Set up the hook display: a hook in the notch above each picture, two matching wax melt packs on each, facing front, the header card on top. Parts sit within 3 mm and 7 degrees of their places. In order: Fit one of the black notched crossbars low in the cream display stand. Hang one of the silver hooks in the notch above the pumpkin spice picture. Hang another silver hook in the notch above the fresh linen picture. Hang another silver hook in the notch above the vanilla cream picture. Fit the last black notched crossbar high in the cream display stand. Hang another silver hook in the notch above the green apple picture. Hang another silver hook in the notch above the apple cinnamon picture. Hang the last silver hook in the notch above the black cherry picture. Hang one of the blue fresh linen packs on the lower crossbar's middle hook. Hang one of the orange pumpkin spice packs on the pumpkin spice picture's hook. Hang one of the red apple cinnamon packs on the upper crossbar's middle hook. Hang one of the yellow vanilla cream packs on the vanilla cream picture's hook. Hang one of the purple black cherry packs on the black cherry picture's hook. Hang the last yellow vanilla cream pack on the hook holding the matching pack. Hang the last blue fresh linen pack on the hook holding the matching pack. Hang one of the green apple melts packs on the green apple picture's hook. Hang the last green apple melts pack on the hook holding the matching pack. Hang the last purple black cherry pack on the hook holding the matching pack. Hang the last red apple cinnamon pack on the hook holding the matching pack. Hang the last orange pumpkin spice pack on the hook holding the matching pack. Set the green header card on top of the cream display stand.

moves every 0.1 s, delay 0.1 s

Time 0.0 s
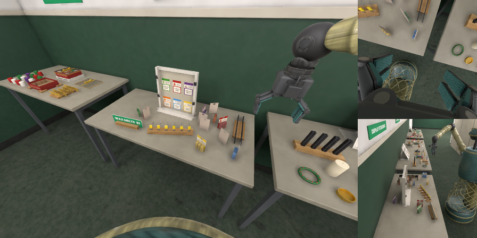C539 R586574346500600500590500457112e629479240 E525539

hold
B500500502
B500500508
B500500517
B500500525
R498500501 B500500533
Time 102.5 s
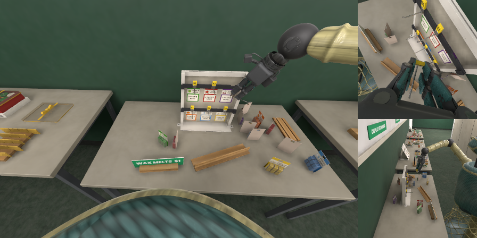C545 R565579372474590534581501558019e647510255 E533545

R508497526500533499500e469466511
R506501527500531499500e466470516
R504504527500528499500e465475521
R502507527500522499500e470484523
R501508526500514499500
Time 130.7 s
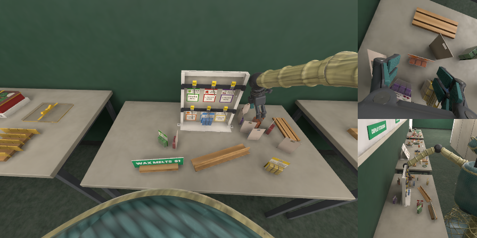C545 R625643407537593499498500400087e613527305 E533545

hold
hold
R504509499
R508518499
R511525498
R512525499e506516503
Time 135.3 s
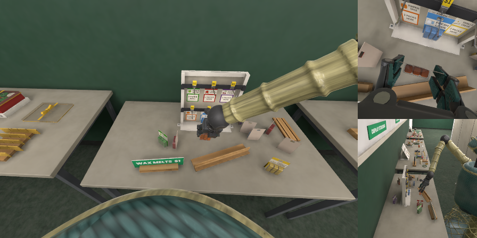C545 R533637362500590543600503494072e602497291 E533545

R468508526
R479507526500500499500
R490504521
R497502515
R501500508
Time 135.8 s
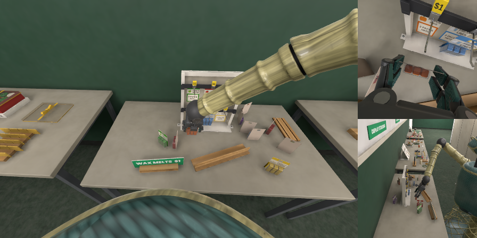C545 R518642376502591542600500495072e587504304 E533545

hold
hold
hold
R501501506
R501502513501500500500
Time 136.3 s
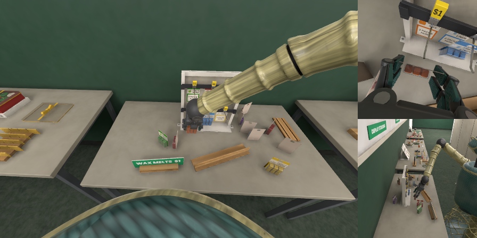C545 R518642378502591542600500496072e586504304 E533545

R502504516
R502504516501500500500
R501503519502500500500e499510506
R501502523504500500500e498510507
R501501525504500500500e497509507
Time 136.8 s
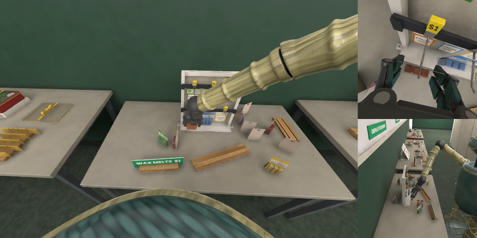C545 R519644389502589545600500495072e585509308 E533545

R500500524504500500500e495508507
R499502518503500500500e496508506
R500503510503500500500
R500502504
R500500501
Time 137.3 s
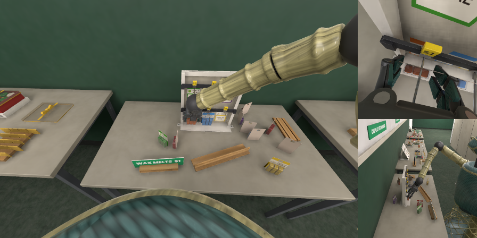C545 R519645397502587550600501495072e584512310 E533545

hold
hold
R501501499
R501501499500500500508
R501501499
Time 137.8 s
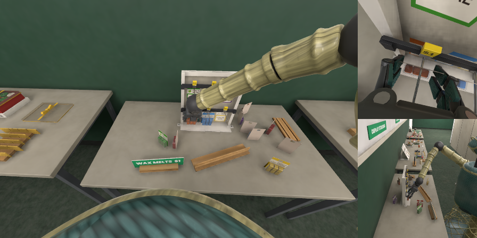C545 R519645397502587550600501495072e584513310 E533545

hold
hold
R500498499
R499491494
R499482487
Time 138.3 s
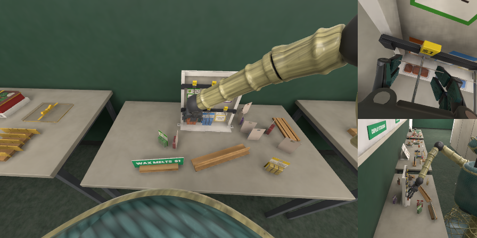C545 R520645397502587550600501495080e584512310 E533545

R499475476
R500473467e508473479
R505475466e513475477
R513478469499499500507e517478475
R526481473499498500500e526480471
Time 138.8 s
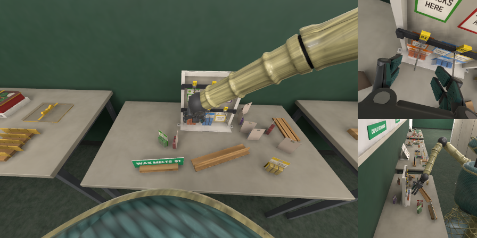C545 R522631380502587550600500496080e590498297 E533545

R538482478499496500500e534483468
R546484484498495500500e538487466
R550487489498495500500e539491466
R551488494498494500500e538495467
R551490496498494500500e537498468
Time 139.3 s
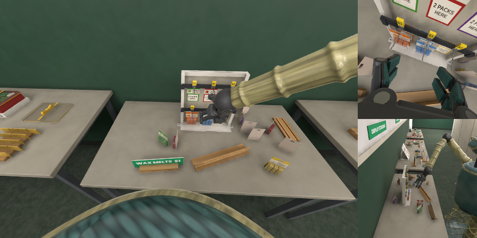C545 R544623372498587548600500504087e606492283 E533545

R551492498499494500500e537503470
R552492499499494499500e539508470
R552493500499494499500e540513471
R551493502499494500500e541518471
R551494503498494500500e541523472
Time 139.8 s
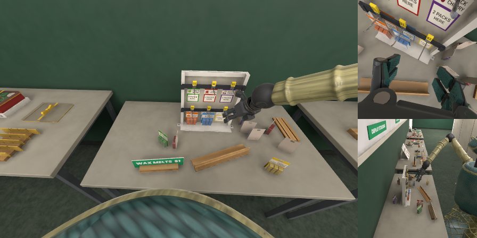C545 R573619372492588546599500516087e628495265 E533545

R551495503498494499500e540527473
R551497504499493499500e538530474
R551498505499493500500e534531476
R551500505499493500500e531532479
R551501506499492499500e527532482
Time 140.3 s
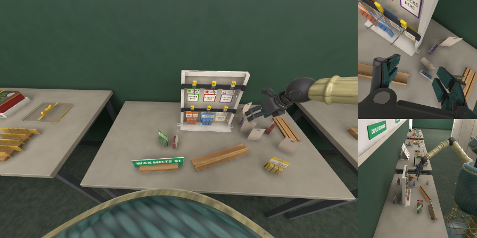C545 R605617374486590542595501530087e653514248 E533545

R550504507499491499500e523532487
R550507507499491499500e520532490
R550510508499490499500e516532495
R548514510499489499500e513532500
R545519512499489498500e510533506
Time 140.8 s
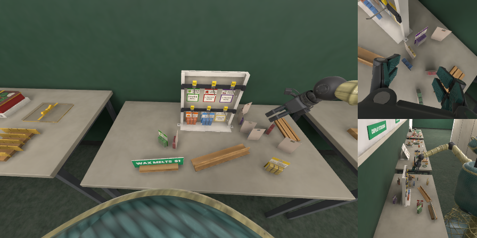C545 R633622378480591536588501548087e663532244 E533545

R543523512499489498500
R537527513499488498500
R529529514499488498500
R519529513499491498500
R510525511500494499500
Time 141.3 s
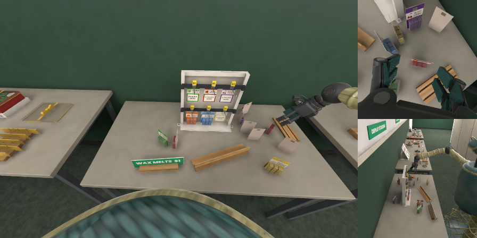C545 R651635384475592529577501564087e665546250 E533545

R502519507
R498514504
R498506502500500499500
hold
hold
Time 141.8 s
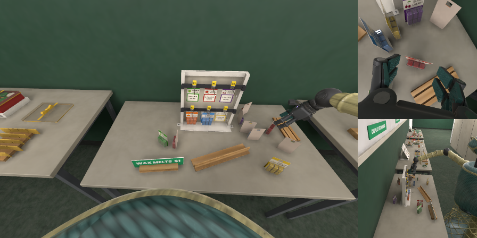C545 R652643387474593528574500567087e664552256 E533545

R499500500
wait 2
R498508502e501508501
R496517504
R495524505
R494525506
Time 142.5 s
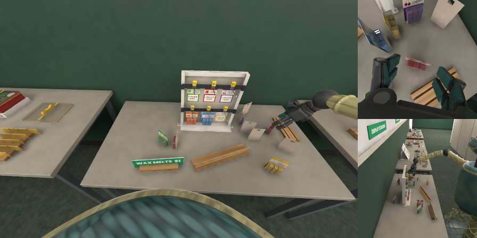C545 R651647387474593528574500567087e664555257 E533545

R495520504500499499500
R498512502
R499505501
R498501501
hold
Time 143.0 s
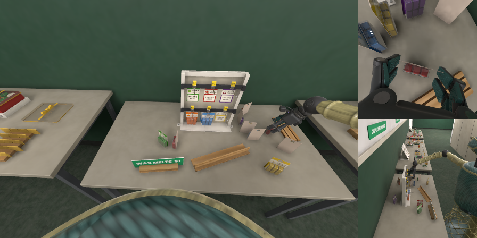C545 R650656389475593527573500568087e663559261 E533545

R499500500500500500482
hold
hold
hold
R500497500
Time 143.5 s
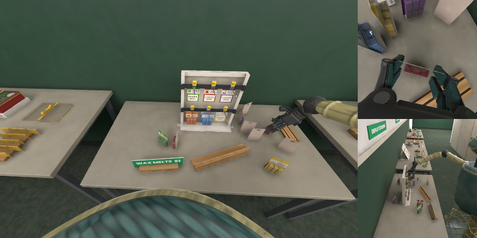C545 R649656389475593527573500568072e663559261 E533545

R499489500
R498478500e501492496
R494468500
R488463499
R479461496500501500500
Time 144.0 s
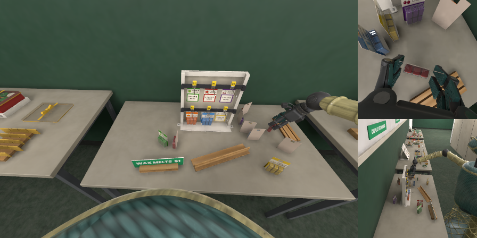C545 R647646390475593528573500568072e663552259 E533545

R471461493500502500500e498472490
R465464490500503501500e498473489
R461467488500504501500e497473489
R458471486500505501500e495471490
R457475485500505501500e494472492
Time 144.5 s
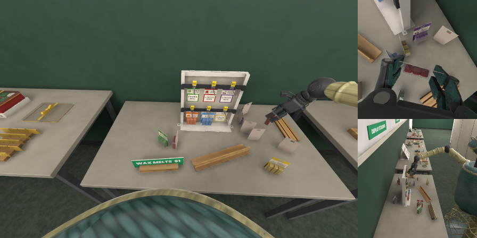C545 R630626385476592530578499563072e661536253 E533545

R456478483499505501500e493473493
R455480483499505501500e491473494
R454482482500505500500e489471494
R454483481500506500500e487471496
R455485481500506501500
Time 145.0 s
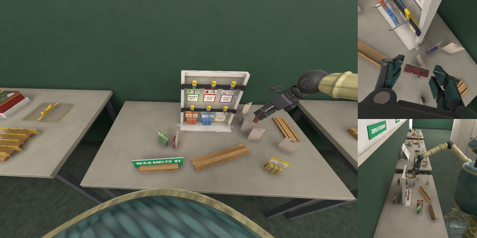C545 R607616376479592532583500556072e657523250 E533545

R454486481500506501500
R453487482500507500500e479467502
R453487483500508500500
R453487484500508501500
R452487486500509501500e466464508
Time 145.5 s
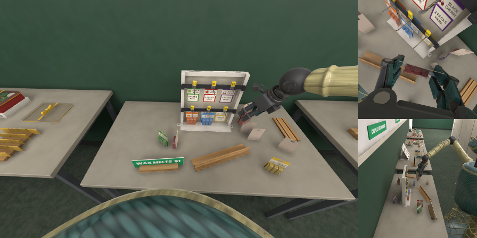C545 R582608366483592536590499543072e645504250 E533545

R451488490500511500500e458462512
R451489494501513500500e450460515
R453490500501515500500e444462518
R458491507501517501500
R468495514501517501500
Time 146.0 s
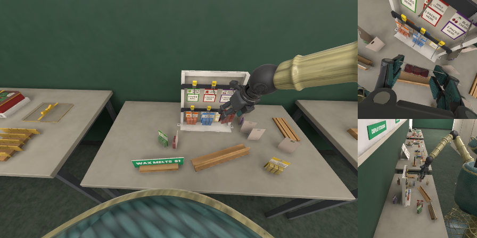C545 R553601362493591540598499518072e613479260 E533545

R477498520501516500500
R486500523501512500500e467494520
R493501524501507500500
R499502520501503501500
R501502514
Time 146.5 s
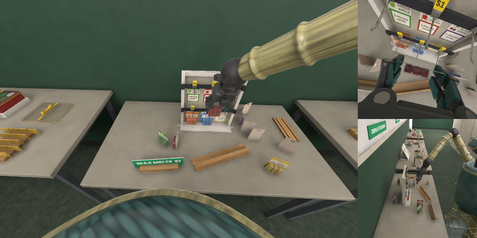C545 R543601372502591542600500496072e597476269 E533545

R500501507
R500500502
hold
hold
R500500506
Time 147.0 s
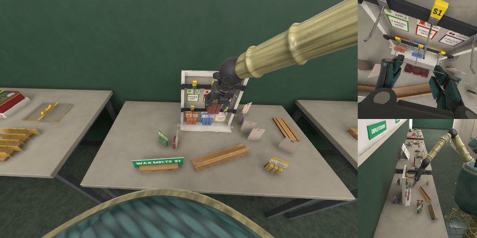C545 R543601376501590543600501496072e597477271 E533545

R500500513500500499500
R501503516
R501504516502500500500
R501503519503501500500e496507511
R501501523503501500500
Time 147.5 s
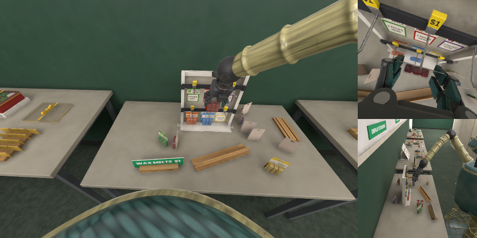C545 R544603385502590544600500495072e595480277 E533545

R500501525504500500500
R500501524504499500500
R500502517503499499500
R500503510503500500500
R500502504
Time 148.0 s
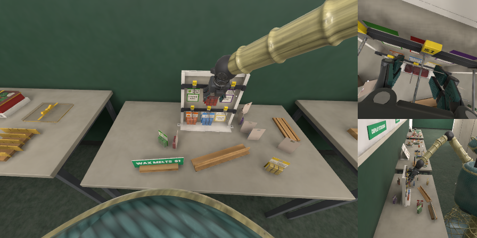C545 R544604396502587549600500495072e592483282 E533545

hold
hold
R500500500500500500510
R500500500500500500508
hold
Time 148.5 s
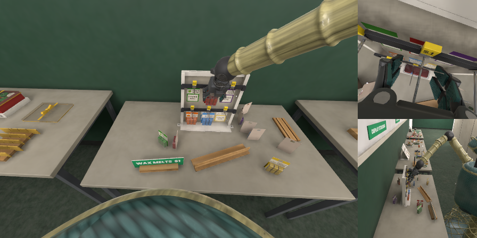C545 R544604396502587550600500495080e591483282 E533545

hold
R499494497
R499485491e505494489
R499477481e508487479
R500473468e507480470
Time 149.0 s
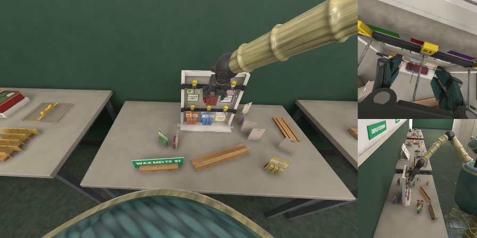C545 R544598392502587550600500495080e593480277 E533545

R504474462499502500507e506477464
R510479461499506500500e504479464
R517484461499508500500e505480463
R523486459498509500500e506481460
R528488456498510500500e507483458
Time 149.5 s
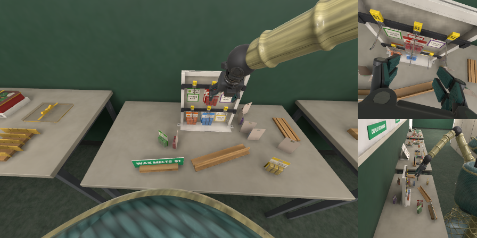C545 R550588372506587549599500487087e595470261 E533545

R531491455498510500500e509486458
R533497458498509500500e511489460
R536503461499508500500e512493464
R538510464499507500500e513496469
R539516467499506499500e513499476
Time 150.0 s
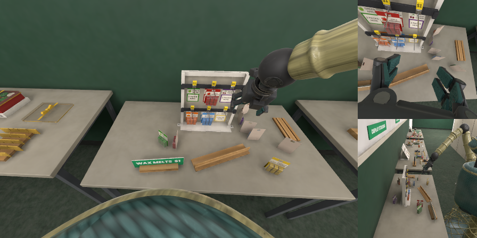C545 R570587348514588546595501469087e601462235 E533545

R539522470498505499500e511501483
R537528473498504500500e509502490
R535532476499504500500e507503497
R534535477500505500500e507505503
R532537478499504499500e512508507
